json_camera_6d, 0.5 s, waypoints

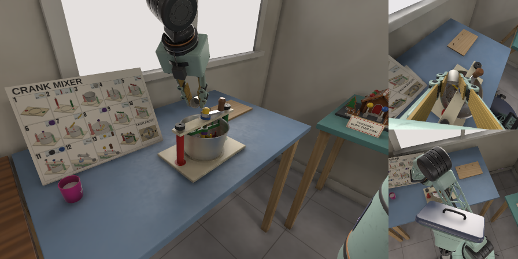R 4 -104 745, 15 48 86, 95 18 -27, 35. Base. Camera 488, 3 -86 -51
{"arm": {"position": [0.004, -0.104, 0.745], "rotation": [0.288, -0.859, 0.423, 0.945, 0.183, -0.270], "gripper": 0.035}, "base": [0.000, 0.000, 0.000]}

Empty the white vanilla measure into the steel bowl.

{"arm": {"position": [0.006, -0.100, 0.757], "rotation": [0.316, -0.629, 0.710, 0.948, 0.182, -0.261], "gripper": 0.031}, "base": [0.000, 0.000, 0.000]}
